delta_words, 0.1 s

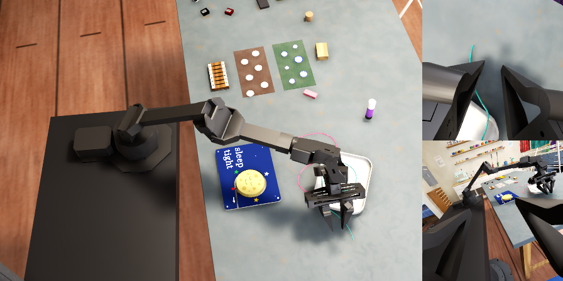R -142 1136 257, 9 8 99, 100 3 -9, 66. L 191 1324 560, 5 84 -54, -98 -5 -17, 26. Camera 2197, -9 84 54, 99 11 0

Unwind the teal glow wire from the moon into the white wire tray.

R right 0 L right 12 up 4 away 4 tipaway 1 ccw 8
